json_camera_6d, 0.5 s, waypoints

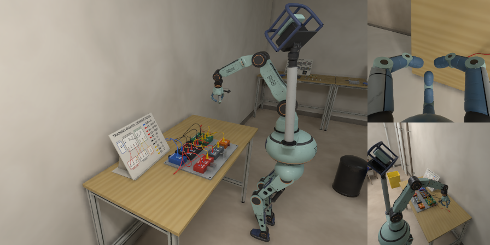R 294 -177 1964, 10 77 63, -78 45 -43, 22, tips 0 -19 133, 17 9 133, -16 9 133. Base. Camera 1661, 0 -92 -39
{"arm": {"position": [0.294, -0.177, 1.964], "rotation": [0.613, 0.451, -0.648, -0.784, 0.450, -0.428], "gripper": 0.022, "thumb": [0.000, -0.019, 0.133], "index": [0.017, 0.009, 0.133], "middle": [-0.016, 0.009, 0.133]}, "base": [0.000, 0.000, 0.000]}

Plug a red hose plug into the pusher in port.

{"arm": {"position": [0.174, -0.117, 1.979], "rotation": [0.858, 0.296, -0.421, -0.492, 0.710, -0.504], "gripper": 0.022, "thumb": [0.000, -0.019, 0.133], "index": [0.017, 0.009, 0.133], "middle": [-0.017, 0.009, 0.133]}, "base": [0.000, 0.000, 0.000]}
